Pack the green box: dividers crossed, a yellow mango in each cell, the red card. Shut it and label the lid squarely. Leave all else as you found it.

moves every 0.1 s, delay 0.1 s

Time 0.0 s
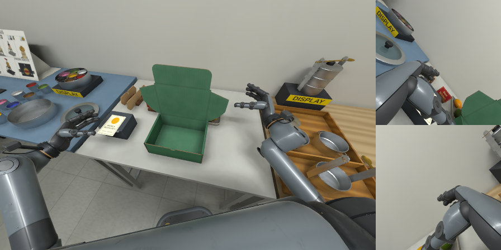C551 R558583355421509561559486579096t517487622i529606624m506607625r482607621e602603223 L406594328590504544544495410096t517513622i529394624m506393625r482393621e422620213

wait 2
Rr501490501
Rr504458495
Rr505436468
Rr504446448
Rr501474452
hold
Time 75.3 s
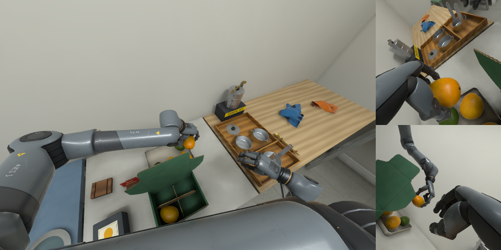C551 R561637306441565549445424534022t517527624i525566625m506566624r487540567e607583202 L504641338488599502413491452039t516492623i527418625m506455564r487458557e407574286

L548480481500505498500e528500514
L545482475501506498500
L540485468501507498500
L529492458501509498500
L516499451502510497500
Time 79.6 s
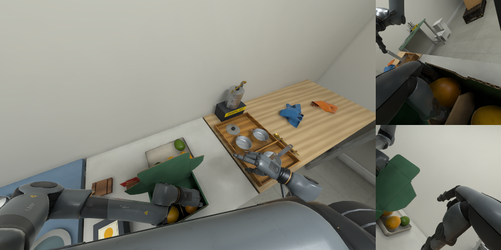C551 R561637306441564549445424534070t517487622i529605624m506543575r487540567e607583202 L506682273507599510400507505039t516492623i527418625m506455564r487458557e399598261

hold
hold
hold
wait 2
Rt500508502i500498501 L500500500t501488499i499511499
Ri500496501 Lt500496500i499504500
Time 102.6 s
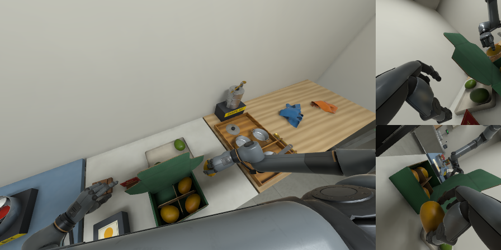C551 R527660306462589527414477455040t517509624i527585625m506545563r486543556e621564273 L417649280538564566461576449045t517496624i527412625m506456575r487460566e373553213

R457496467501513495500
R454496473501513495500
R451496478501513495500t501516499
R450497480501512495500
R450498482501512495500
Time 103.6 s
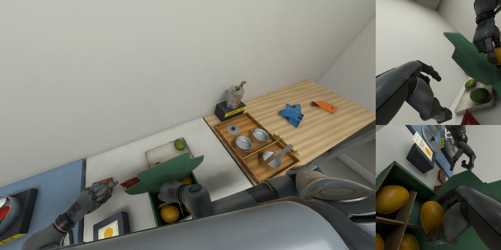C551 R478659279498591540400498499040t516509624i527585625m506545563r486543556e591607276 L417649280538565566460576448045t517496624i527412625m506456575r487460566e373553213

R489500495
hold
R502499500
hold
R499505502
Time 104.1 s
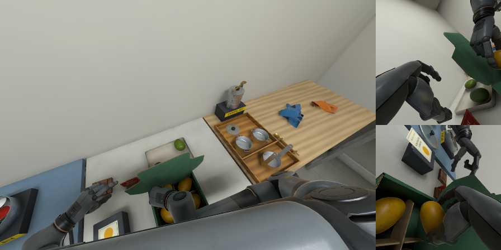C551 R471659276503591540400502504040t516509624i527585625m506545563r486543556e582613274 L417649280538565566460576449045t517496624i527412625m506456575r487460566e373553213

R496516506
R495523508
R496525507
R498525504
R500524501
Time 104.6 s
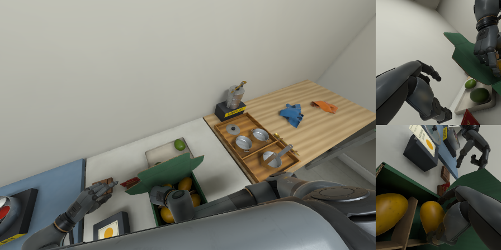C551 R470668279503591541400502504040t516509624i527585625m506545563r486543556e580614274 L417649280538565566461576448045t517496624i527412625m506456575r487460566e373553213

R500521500
R500518500
R500515500
R500514500
R500510500
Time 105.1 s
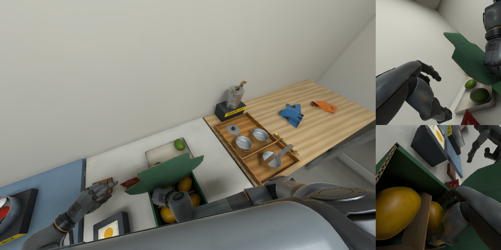C551 R469679280503591541400502504040t516509624i527585625m506545563r486543556e579616271 L417649280538565566460576449045t517496624i527412625m506456575r487460566e373553213

hold
hold
hold
hold
hold
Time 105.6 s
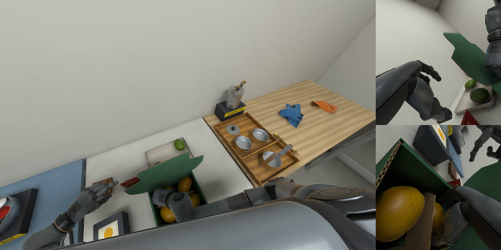C551 R469681280503591540400501504040t515509624i527584625m506545563r486543556e578616270 L417649280538565566460576449045t517496624i527412625m506456575r487460566e373553213

hold
Rt505516499
Lt500502500i500497500m500500504
Lt500507500i501492501m500498521
Lt500513500i501485500m500477542
Lt500514498i501486498m500445544
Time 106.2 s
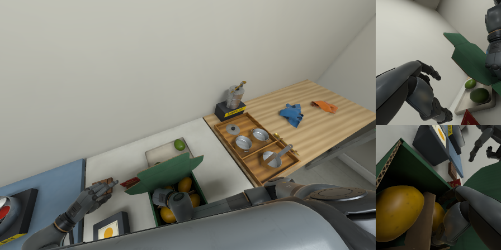C551 R469681280502591541400501504040t516508624i527584625m506545563r486543556e578616270 L417649280538565566460576449052t517500624i528406626m506457587r487460566e373553213

Lt500511498i501490498m500446529
Lm500458510
Lm500480500
hold
hold
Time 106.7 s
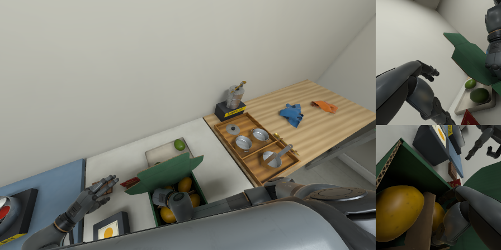C551 R469681280502591541400501504040t516508624i527584625m506545563r486543556e578616270 L417649280538565566460576449096t517513622i529394623m506395625r487460566e373553213

R500500500500500500500
hold
R499500500
hold
R500499500
hold
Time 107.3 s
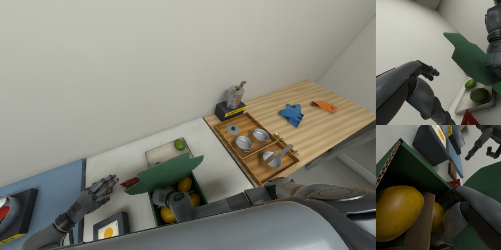C551 R469681280502591540400501504040t517508624i527584625m506545563r486543556e579616270 L417649280538565566460576449096t517513622i529394623m506393624r487460566e373553213

hold
hold
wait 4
Rt501516499
R500500500t500509500i499492500 Lt500495501i499509501m500505500
Rt500501500i500499500 Lt500490502i499515501m500511500
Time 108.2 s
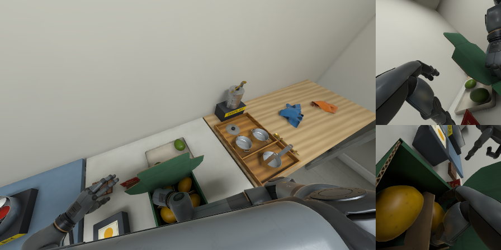C551 R469681280502591541400501504040t517508624i527584625m506545563r486543556e579616270 L417649280538565566461576449096t517513622i529394623m506393624r487460566e373553213

Rt501499500i500501500 Lt500488502i499515501m500512500
Rt501499500i500501500 Lt500486501i499512500m500512500
Rt500498500i500502500 Lt500488500i499513500m500512500
Rt500498500i500502500 Lt500490500i499512500m500512500
Ri500503500 Lt500489500i499512500m500512500
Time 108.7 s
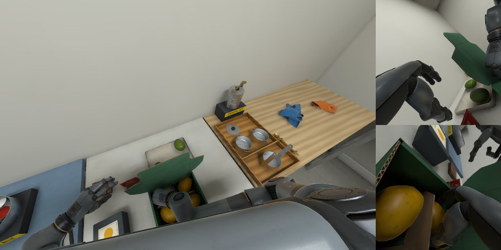C551 R469681280502591541400501504044t517505624i527587625m506545563r486543556e579616270 L417649280538565566461576449065t517495624i527416625m506411624r487460566e373553213

Lt500489500i499512500m500512500
Lt500490500i499510500m500512500
Lt500491500i500505500m500512500
Lt500490500i500503500m500505500
Lt500499500i500501500
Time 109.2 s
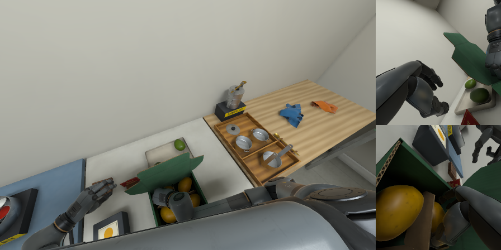C551 R469681280502591540400501504046t517504624i527588626m506545563r486543556e579616270 L417649280538565566461576449034t517481624i526431625m506429625r487460566e373553213

Ri500502499 Lt500497499i500504499m500502499
Lt500499500i500501500m500502500
Lt500496499i500501500m500501500
Lt500491498i500503499m500503499r500500498
Lt500499500i500499500m500501500r500500501
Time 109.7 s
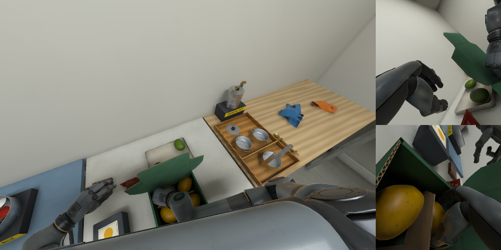C551 R469681280502591541400501504046t517504624i527588625m506545563r486543556e579616270 L417649280538565566460576449027t517476623i525433625m506431624r487460566e373553213

Ri500502500 Lt500498500i500501500m500501500r500499500
R499496499 L498502501498498497500t501495500i500502500m500503500r500499498
R499489497500500499500 L496506504494495493500t500501500i500499500m500500501r500500501
R498482496 L495508506490492490500r500501501
R498477495 L495509506488491488500t499504501
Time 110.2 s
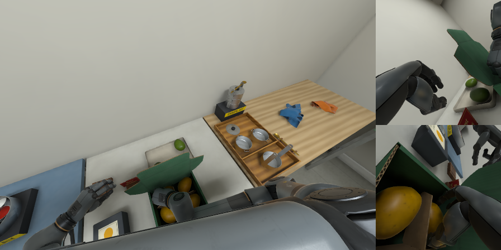C551 R469678279503591541400502504046t517504624i527589625m506545563r486543556e579616270 L416651281539566564469575442021t517471623i525434624m506434624r487460566e373554213

R499472495 L495510506488491487500m500499500
R500468495m500499503r500499502 L495510506489491488500
R506468498500499503500i500499500m500499507r500499505 L495510506489492488500
R519470504499496510500t500499500m500498507r500499505 L495509506489492488500
R532475512498493515500m500499507r500499505e555464504 L495509507489491488500
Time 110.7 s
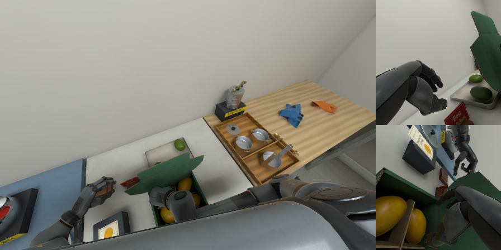C551 R471662278499592540400497502046t517504624i527590625m506544568r487542559e583614272 L414657284546569556497565424026t517474624i525432624m506432625r487460567e373557214

R544483520498493515500m500500505r500499505e562453498 L495509507488491489500
R550489526500495514500r500499504e559450486 L495510506488491489500
R551492526501496512500m500501502r500499503e550453473 L494510505489491488500
R550492523501496510500r500499502e540461459 L494510505489491488500
R551492520501496509500 L494510505489491488500
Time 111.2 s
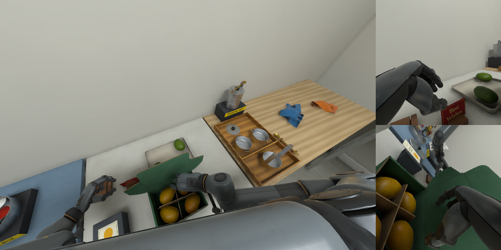C551 R494654289472588538404472493047t517503624i527589625m506544574r487541566e612591267 L410662287554569549523544413026t517474624i525432624m506432625r487460567e373559215

R553491518502497509500 L496510505489492488500
R555490516503498508500 L499509504489492488500
R555489514504499508500 L500507503491493491500
R555489513504499508500 L500504501495496496500
R554488512505500508500 L500501501499499499500
